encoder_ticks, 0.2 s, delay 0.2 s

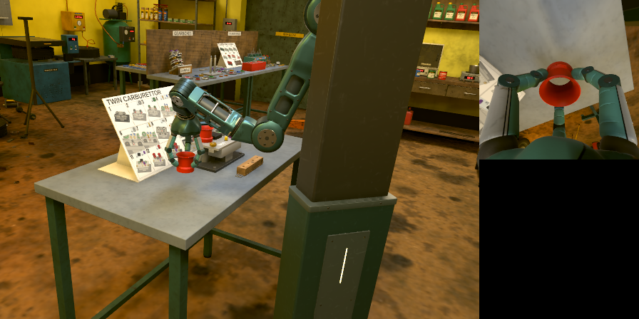R joints -64 13 105 -41 -107 -114, 302 302 108, -1 0 -100, -95 31 1, 45, tips 0 -30 152, 28 16 152, -27 15 152. Torso joints 816. Base. Camera -820 511 545, 89 -31 -35, -30 -95 7
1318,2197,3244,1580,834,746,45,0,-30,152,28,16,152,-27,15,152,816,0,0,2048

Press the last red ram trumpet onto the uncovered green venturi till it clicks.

1487,2248,3272,1585,821,633,30,0,-17,148,12,7,145,-11,6,146,816,0,0,2048
